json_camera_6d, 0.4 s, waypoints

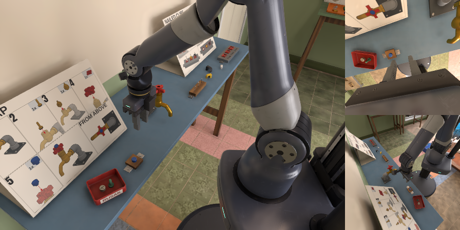R -103 24 789, -6 75 66, 50 -55 67, 34. Camera 686, 6 -75 -66
{"arm": {"position": [-0.103, 0.024, 0.789], "rotation": [-0.865, -0.369, 0.340, 0.498, -0.554, 0.667], "gripper": 0.034}}

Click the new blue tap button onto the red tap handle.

{"arm": {"position": [-0.123, 0.106, 0.784], "rotation": [-0.865, -0.370, 0.338, 0.498, -0.550, 0.671], "gripper": 0.034}}
